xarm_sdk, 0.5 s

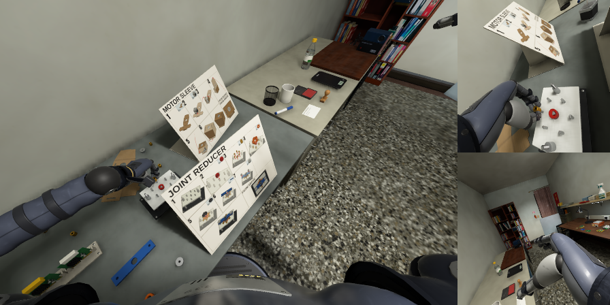R 470 -467 584, 91 -5 -40, 8 -95 31, 96, tips 15 -12 123, 21 106 124, 4 106 125, -13 107 122, -28 104 102. L 457 266 93, 5 -2 -100, -99 15 -5, 5, tips 15 -35 124, 24 -56 126, 7 -55 126, -10 -43 56, -21 -41 51. Base. Camera 125 -5 654, 62 -4 -79, -6 -100 0
right.set_servo_cartesian([469.8, -467.2, 584.5, 142.5, -59.5, 38.6])
right.set_gripper_position(850)
right.move_thumb(14.9, -12.0, 123.1)
right.move_index(21.1, 105.7, 124.2)
right.move_middle(3.9, 106.3, 125.3)
right.move_ring(-12.6, 106.7, 121.6)
right.move_little(-28.2, 104.4, 102.2)
left.set_servo_cartesian([456.9, 266.1, 92.7, -177.0, -0.5, -98.9])
left.set_gripper_position(44)
left.move_thumb(15.2, -35.4, 124.3)
left.move_index(24.4, -55.9, 125.7)
left.move_middle(6.6, -54.8, 125.6)
left.move_ring(-9.8, -43.1, 55.7)
left.move_little(-21.5, -41.5, 51.0)
base.move(0.0, 0.0, 0.0)

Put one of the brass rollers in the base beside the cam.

right.set_servo_cartesian([470.0, -467.4, 584.3, 142.5, -59.5, 38.6])
left.set_servo_cartesian([457.5, 266.2, 81.9, -177.1, -0.4, -98.9])
left.set_gripper_position(0)
left.move_thumb(16.1, -46.5, 120.7)
left.move_index(22.8, -49.6, 123.5)
left.move_middle(6.2, -49.4, 123.3)
left.move_ring(-10.0, -43.4, 55.5)
left.move_little(-21.0, -41.5, 51.0)
